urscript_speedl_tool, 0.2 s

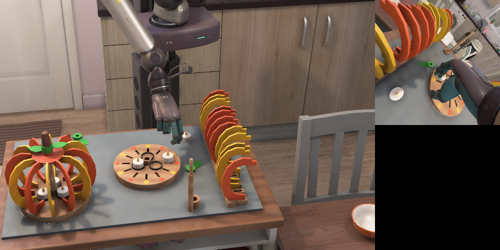R -38 990 1425, 0 100 0, 38 0 -92, 43, tips 15 18 124, 24 76 126, 6 76 125, -10 40 61, -22 40 56. Base. Camera 1076, 1 56 83, 100 -1 0

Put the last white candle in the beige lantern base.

speedl(in_tool([0.169, -0.130, 0.054, 0.01, 0.01, -0.38]), a=5)
rq_move(140)
set_thumb([0.000, 0.000, 0.000])
set_index([0.000, 0.000, 0.000])
set_middle([0.000, 0.000, 0.000])
set_ring([0.000, 0.002, 0.011])
set_little([-0.001, -0.001, 0.006])
set_base([0.000, 0.000, 0.00])
